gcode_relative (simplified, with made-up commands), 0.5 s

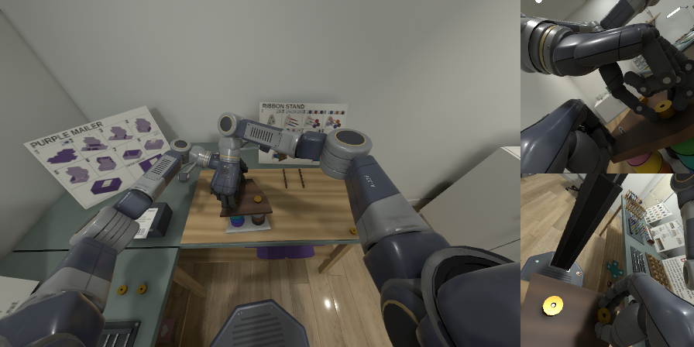R 446 26 165, 0 -1 -100, -92 38 0, 19, tips 15 29 125, 24 64 125, 7 63 125, -10 40 66, -22 39 60. L 538 -14 155, -15 -57 -81, 21 78 -59, 0, tips 21 -44 80, 17 -49 125, 6 -44 75, -10 -40 66, -23 -38 59. Base. Camera 110 -11 644, 67 -10 -73, -15 -99 0

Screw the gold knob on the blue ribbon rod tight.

T1 G91 G1 X0.2 Y0.2 Z-0.7 A0.3 B-0.5 C-41.0 S2.1
T1 M100 (thumb) 1.0 10.3 -2.4
T1 M100 (index) -0.8 -1.9 -0.6
T1 M100 (middle) -0.5 -0.7 -1.1
T1 M100 (ring) 0.1 0.0 -3.8
T1 M100 (little) 1.0 1.2 -3.4
T2 G91 G1 X0.0 Y-0.3 Z0.0
T2 M100 (index) 0.6 2.2 -0.4
